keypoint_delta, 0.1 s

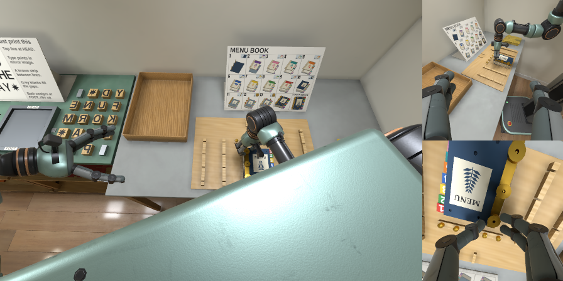R 155 731 318, 0 100 0, -96 0 -30, 25, tips 0 -21 145, 12 21 146, -12 20 146. L -256 461 189, 80 50 32, 37 0 -93, 126, tips 0 75 145, 12 -74 147, -12 -74 147. Base. Camera 816, 0 90 44, 100 0 0

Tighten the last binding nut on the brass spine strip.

R499501501492500521510500477t500500500i500500500m500500500 L500500500t500500500 B500500500
